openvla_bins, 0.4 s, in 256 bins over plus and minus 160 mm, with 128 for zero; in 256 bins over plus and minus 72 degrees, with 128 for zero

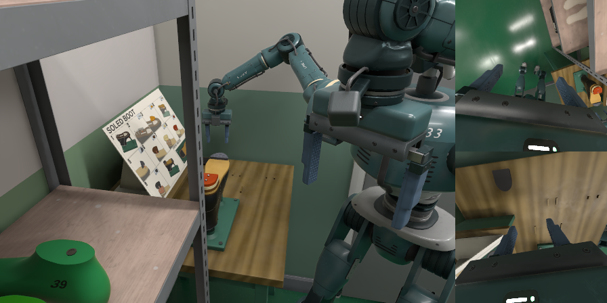R -40 -48 1346, 1 89 45, 99 4 -9, 61. L 150 50 410, 1 89 45, -66 -34 67, 110. Base. Camera 730, -1 -89 -45

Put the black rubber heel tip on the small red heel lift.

117 139 208 128 134 131 141 128 128 128 128 128 128 255 128 128 128
